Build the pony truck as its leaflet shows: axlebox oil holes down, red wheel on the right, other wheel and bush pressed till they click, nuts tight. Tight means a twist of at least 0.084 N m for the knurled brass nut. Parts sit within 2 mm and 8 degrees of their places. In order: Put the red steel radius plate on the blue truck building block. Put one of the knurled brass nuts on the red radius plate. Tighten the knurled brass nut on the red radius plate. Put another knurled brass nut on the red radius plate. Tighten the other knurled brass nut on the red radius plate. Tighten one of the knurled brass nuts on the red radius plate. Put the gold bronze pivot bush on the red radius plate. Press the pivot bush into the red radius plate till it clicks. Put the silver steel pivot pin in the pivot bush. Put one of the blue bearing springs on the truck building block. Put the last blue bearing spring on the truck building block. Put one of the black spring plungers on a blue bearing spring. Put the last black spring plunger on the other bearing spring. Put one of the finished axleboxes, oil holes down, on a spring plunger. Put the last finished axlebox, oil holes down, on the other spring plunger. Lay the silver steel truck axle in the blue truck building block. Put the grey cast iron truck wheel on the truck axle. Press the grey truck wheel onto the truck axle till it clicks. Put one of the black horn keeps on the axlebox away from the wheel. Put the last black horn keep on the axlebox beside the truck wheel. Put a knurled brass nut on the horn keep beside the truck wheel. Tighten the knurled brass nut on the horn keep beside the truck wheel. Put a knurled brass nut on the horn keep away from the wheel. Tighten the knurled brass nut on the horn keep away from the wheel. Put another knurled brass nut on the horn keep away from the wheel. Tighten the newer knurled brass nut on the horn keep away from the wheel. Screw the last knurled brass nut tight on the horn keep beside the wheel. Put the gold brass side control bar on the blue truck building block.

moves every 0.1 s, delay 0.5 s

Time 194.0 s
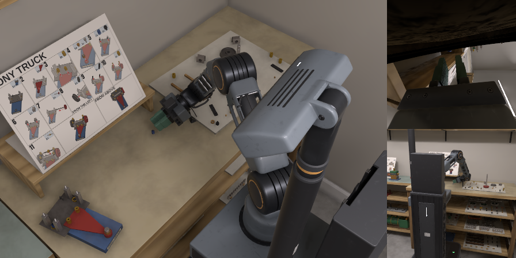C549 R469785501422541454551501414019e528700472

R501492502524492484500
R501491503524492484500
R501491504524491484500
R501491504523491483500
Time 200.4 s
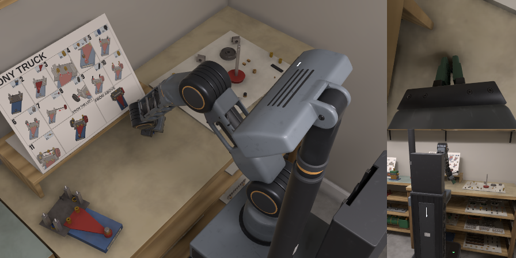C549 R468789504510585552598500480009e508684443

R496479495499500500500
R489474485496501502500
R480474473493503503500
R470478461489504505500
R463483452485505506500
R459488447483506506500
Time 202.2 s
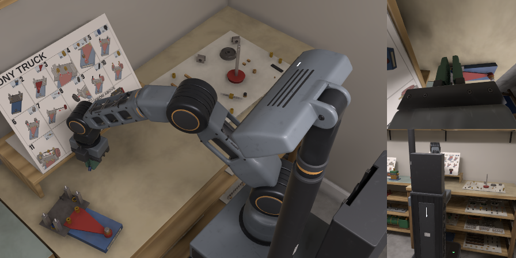C549 R425771449496600497591502458009e499684426

R500513500
R501507501
hold
R500500500
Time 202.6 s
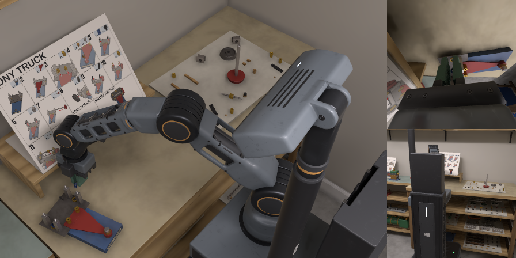C549 R417776439495599491589501455009e494689423

hold
hold
hold
R500500499
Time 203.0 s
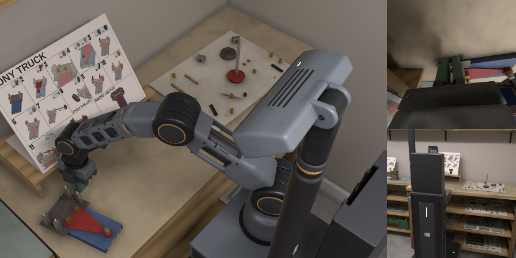C549 R417783439494599490590501456009e492692424

R499502498
R497504496
R496505495
R497505495
R499504496
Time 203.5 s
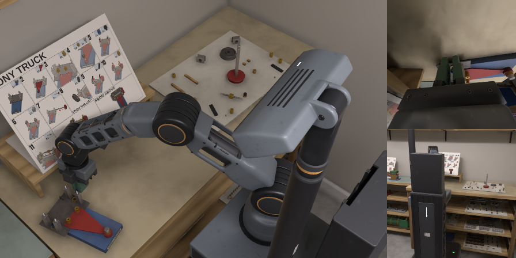C549 R417783439494599490590501455009e492692424

R499504498
R500503500
R500504500
hold
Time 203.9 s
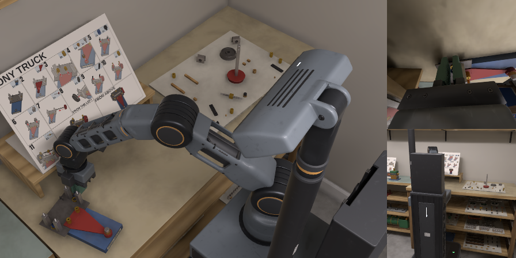C549 R416784437494599490590501456009e491693423

hold
hold
hold
R500501500500500500511
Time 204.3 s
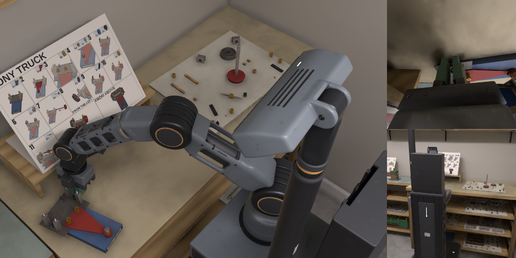C549 R416786436494599490590501456009e490694423

hold
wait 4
R500501501
R501503502
R502505504
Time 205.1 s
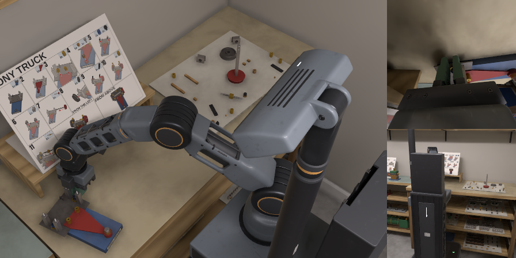C549 R416786436494599490590501456014e490694423

R503507506
R503507506
hold
hold
R500500500500500500496
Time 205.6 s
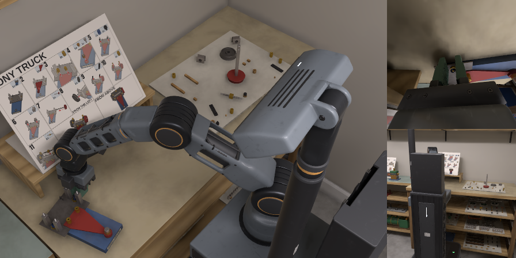C549 R416786436494599490590501456018e490694423

hold
hold
R500500500500500500496
R500500500500500500496
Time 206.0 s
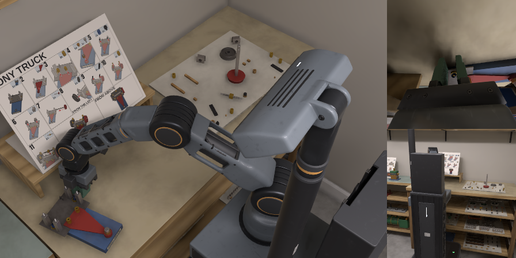C549 R417788438494599490590501456020e490695424

R500500500500500500496
hold
hold
hold
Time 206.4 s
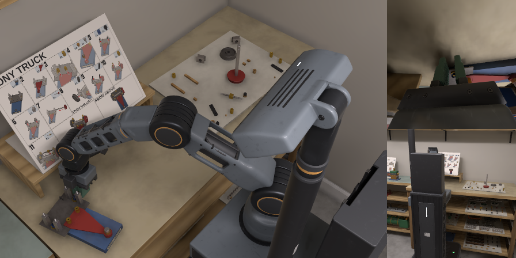C549 R417788438494599490590501456014e490695424

hold
hold
R500500500500500500503
R500500500500500500503
R500500500500500500503
R501500500500500500503
R501500500500500500497
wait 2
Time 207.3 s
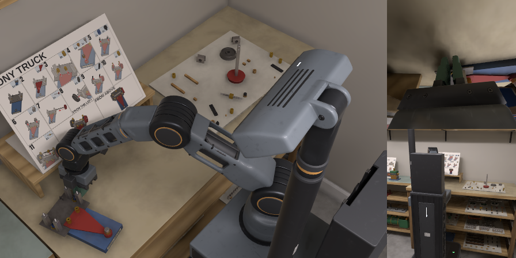C549 R416788438494599490590501456009e489695424

hold
hold
hold
hold
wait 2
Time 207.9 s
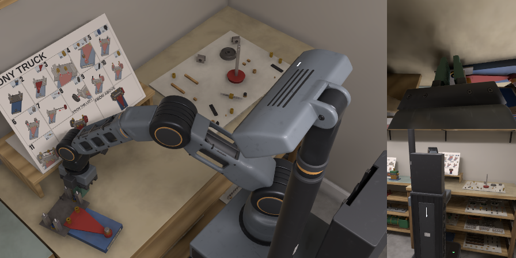C549 R417788438494599490590501456012e490695424

hold
R500500500500500500503
R500500500500500500503
R500500500500500500503
hold
R500500500500500500497
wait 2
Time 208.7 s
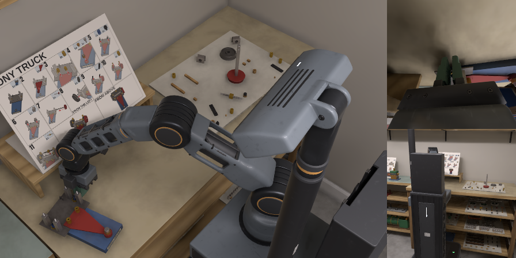C549 R417788438494599490590501456008e490695424

hold
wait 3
R499500499
hold
R499499498
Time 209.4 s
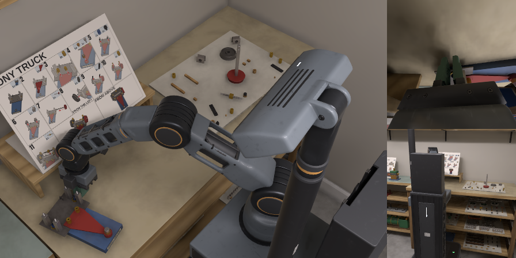C549 R417788438494599490590501456006e490695424

R499498498
R499497498
R500497499
R500496499
R500496499
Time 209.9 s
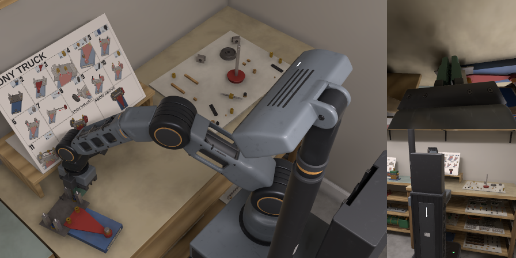C549 R416788437494599490590501456006e489695424

R499497499
R499497498
R499498498
R499499498
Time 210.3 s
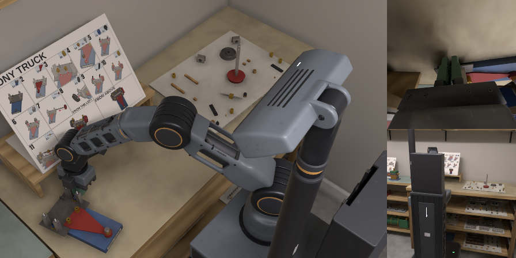C549 R416787437494599490590501456006e490695423

hold
hold
hold
hold
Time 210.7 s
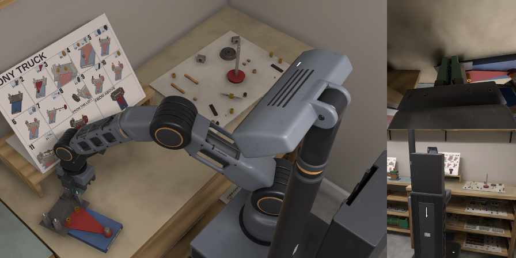C549 R416786436494599490590501456006e490694423

R501499502
R502498504
R503497507
R503498507
R502499504
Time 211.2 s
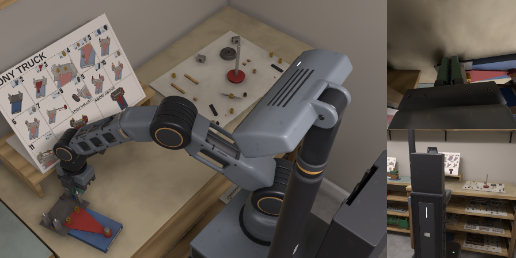C549 R416786436495599490590501456006e490694423

R501500501
hold
hold
hold
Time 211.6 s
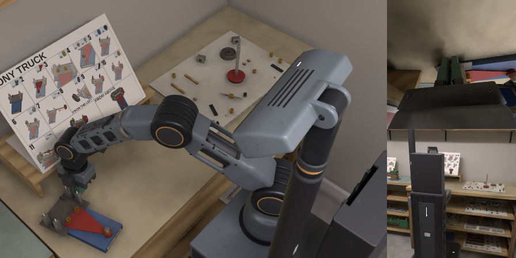C549 R416785437494599490590501456006e490693424

R500495500
R500490501
R502481502
R506475505
R514474513500496502500
R524479522501492503521
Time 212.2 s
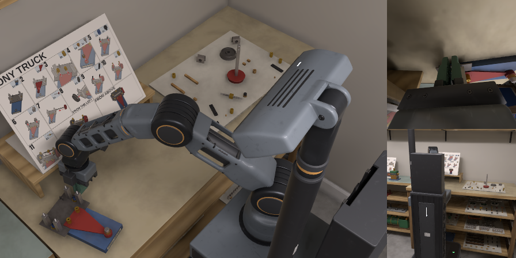C549 R417785438494599490590501456006e491693424

R535486531502485505500
R542490537503479507500
R546493540504476508500
R547494541505475509500
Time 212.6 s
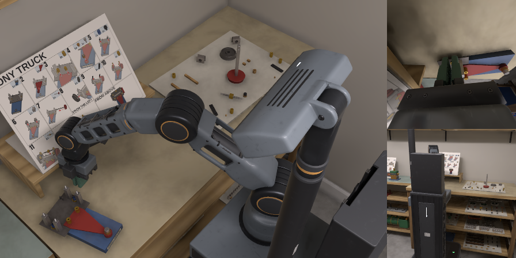C549 R419776440494599490590501456006e494690424

R546496539505474508500
R545496538506474508500
R543497538506475508500
R543497537507476508500
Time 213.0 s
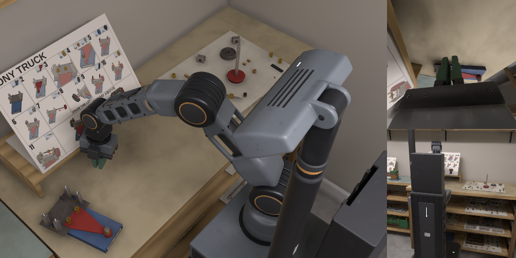C549 R434771453487599491597510479011e505679427

R542498536507477507500
R541497535508477507500
R541498536508477507500
R541498536508477507500
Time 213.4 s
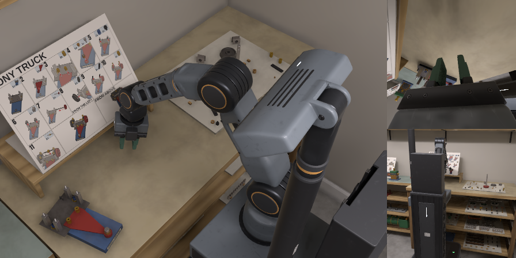C549 R453769470478597492596523517027e518672432

R542499537509477507500
R542499537510477507500
R544499538511477507500
R545499540512476508500
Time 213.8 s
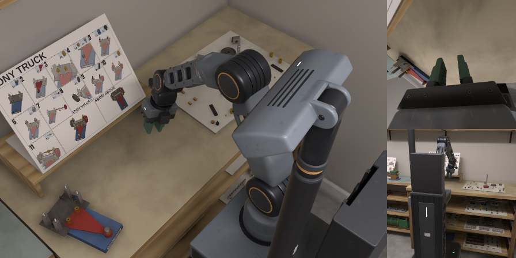C549 R471768485469595494581529550027e528669435

R546500541513476508500
R546501541514476508500
R547502542514476507500
R547503542514476507500
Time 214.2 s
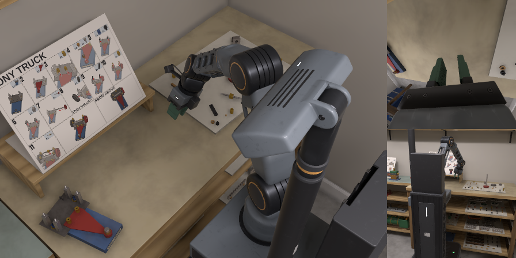C549 R489767500462592494557528577027e536669441

R544504541513480506500
R540506539511484505500
R533507534507490503500
R525509527
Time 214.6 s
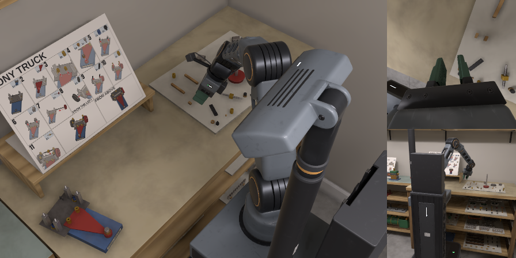C549 R509767517452588496524517596027e544673450

R515508518501499500500
R508506510501500500500
R503503505
hold
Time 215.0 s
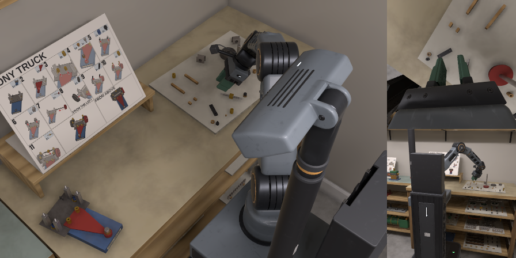C549 R527769534446584497496501600027e552681462

hold
hold
hold
R503501500
